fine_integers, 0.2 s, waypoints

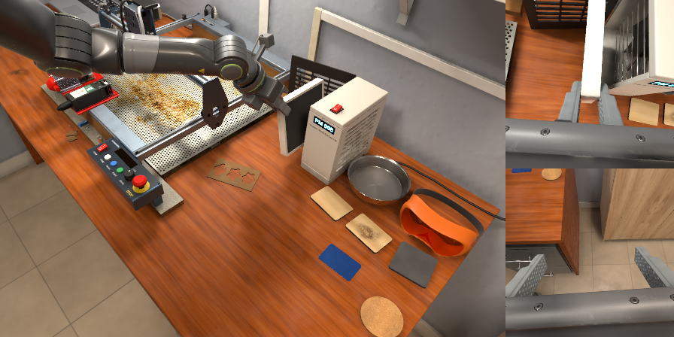R 518 -249 230, 52 51 -68, 73 -68 5, 110. L 534 589 167, 54 30 -79, 69 -69 21, 19. Camera 477 -111 704, -1 68 -73, 100 3 2
51758,-24930,22967,-24185,-10908,-10817,11000,53440,58924,16715,-26561,-12183,-10039,1940

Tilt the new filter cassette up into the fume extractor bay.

51693,-24942,22999,-24165,-10910,-10842,11000,53689,59015,16753,-26595,-12057,-10135,0
